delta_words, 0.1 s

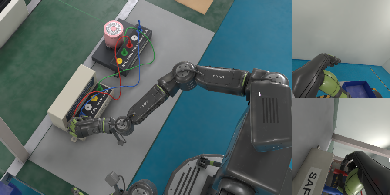R -236 1458 584, -67 37 65, -72 -12 -68, 0, tips 19 35 106, 21 56 108, 7 45 63, -10 43 56, -22 42 51. L -179 1082 177, -80 52 32, 41 8 91, 96, tips 15 12 123, 21 -106 124, 4 -106 125, -13 -107 122, -28 -104 102. Base. Camera 1546, 3 90 43, 100 -3 0

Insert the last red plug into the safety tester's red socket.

R down 3 tipaway 0 close 1t502513494i500488493m500500500r500500500l500500500 L right 0 tipaway 0 B500500500
